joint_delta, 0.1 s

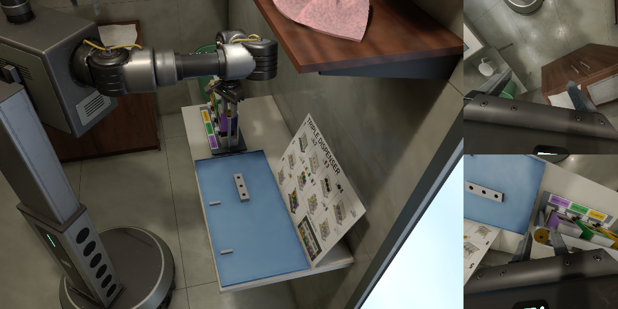R joints 89 54 -107 108 -74 -6 161, 462 -382 1053, 0 -1 -100, 30 95 -1, 36. L joints 125 36 -126 98 -73 26 146, 540 330 1261, 0 0 -100, 0 100 0, 110. Torso joints 932. Camera -493 -888 1941, 62 32 -72, 47 -88 1

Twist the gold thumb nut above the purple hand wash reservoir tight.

R502500498496503507401500
